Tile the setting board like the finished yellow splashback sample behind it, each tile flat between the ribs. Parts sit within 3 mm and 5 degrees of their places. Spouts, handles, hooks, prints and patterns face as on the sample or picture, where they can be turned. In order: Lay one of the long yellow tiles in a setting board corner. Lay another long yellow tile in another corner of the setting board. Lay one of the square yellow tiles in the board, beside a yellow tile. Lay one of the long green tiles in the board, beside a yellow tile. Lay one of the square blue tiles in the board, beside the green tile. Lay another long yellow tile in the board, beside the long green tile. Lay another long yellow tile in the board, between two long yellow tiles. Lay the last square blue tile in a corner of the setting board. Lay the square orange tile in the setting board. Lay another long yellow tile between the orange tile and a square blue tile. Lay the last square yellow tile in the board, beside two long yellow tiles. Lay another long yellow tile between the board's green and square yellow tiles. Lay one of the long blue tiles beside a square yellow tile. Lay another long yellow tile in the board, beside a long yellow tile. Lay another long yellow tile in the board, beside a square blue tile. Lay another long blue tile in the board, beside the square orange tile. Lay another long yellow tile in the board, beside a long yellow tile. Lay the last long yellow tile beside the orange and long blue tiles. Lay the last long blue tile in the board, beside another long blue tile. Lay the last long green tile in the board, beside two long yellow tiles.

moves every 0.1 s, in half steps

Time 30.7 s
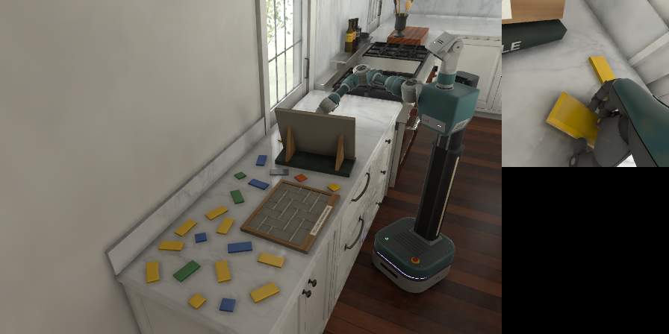C533 R569773733500600500400500504025t516519607i516575608m506544568r491540561l480539555e654703786

R506428496500502500500
R508410488500506500500m500500497r499500497l500500498
R515402478500510500500
R519402469500514500500m500500497r500501498l500501498
R521402461500520500500
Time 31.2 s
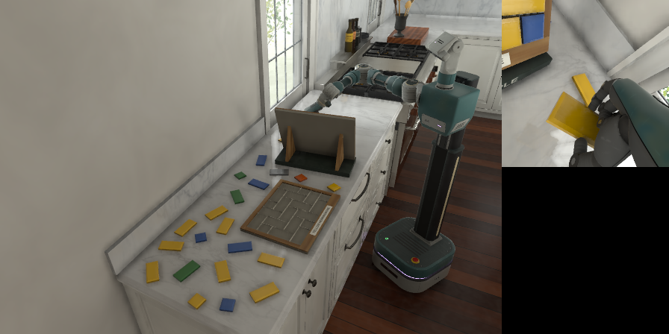C533 R571750728499600500401499513025t516519607i516575608m506544564r490540557l479540552e654701787

R523404457502524498500
R523406455502524498500m500501499r499502499l500501499
R526408453502524498500
R526406453502526498500
R526406453502526498500
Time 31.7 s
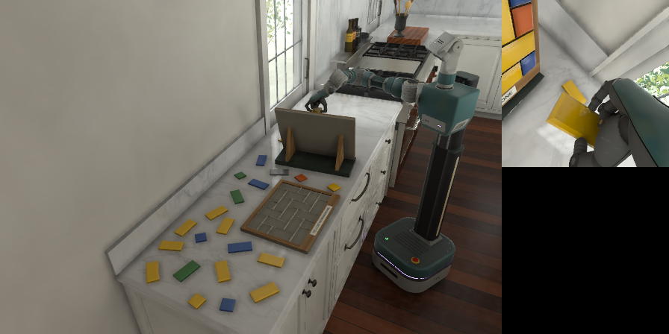C533 R577725717500600501407500536026t516519607i516575608m506545563r490542556l478541551e642701777

R526406453502524498500
R523416457502522498500e458452447
R519432465502518498500e477434465
R515442472502516500500e495422480
R515448474500514500500e501422480
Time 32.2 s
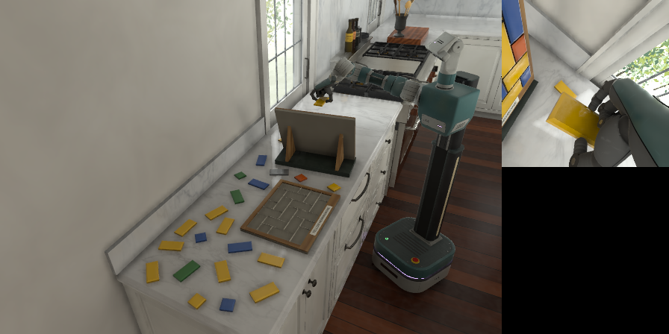C533 R581706707501600503414499552026t516519607i516575608m506545563r490542556l478541551e633688766

R517438471500516498500e507406472
R519424463502518498500e513390460
R523410457502522500500e522380449
R527406455502524500500e530380441
R527404455502526500500e538386433
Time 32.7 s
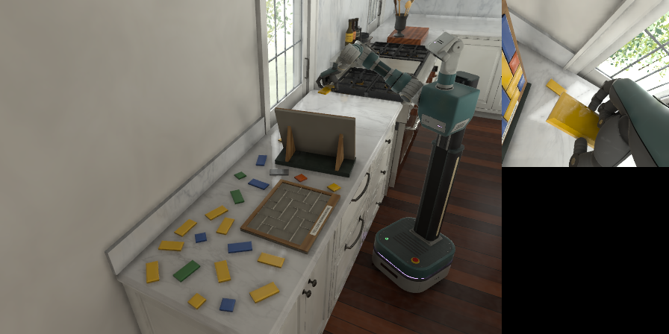C533 R586685697503600504426500567026t516519607i516575608m506545563r490542556l478541551e637659754

R526404453500524500500e544394425
R523408455500524500500e549406422
R523416459500522500500e549420422
R519432467500518500500e542438431
R515448474500512500500e534458443
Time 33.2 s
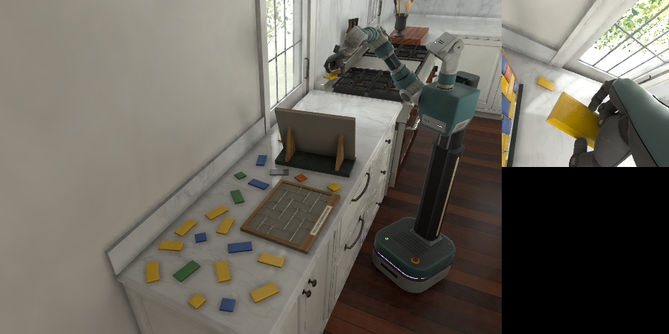C533 R591664687504600503441500581026t516519607i516575608m506545563r490542556l478541551e650635734

R511468484502508500500e521476463
R506486492e509490482
R504496498500500500500
hold
hold
